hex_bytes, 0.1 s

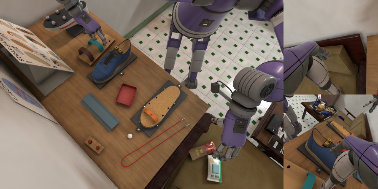R -196 671 583, 1 100 -1, 82 -1 -57, 96, tips 15 -11 124, 23 99 126, 6 104 125, -10 40 66. L 272 554 81, 0 100 0, 8 0 100, 96, tips 15 12 123, 21 -106 124, 4 -106 125, -13 -107 122. Base. Camera 814, 4 92 38, 100 -5 0

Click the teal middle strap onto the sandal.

83B7628D9800800800000800800800800800800800800800800800800800800800800800800000800800800800800800800800800800800800800800800
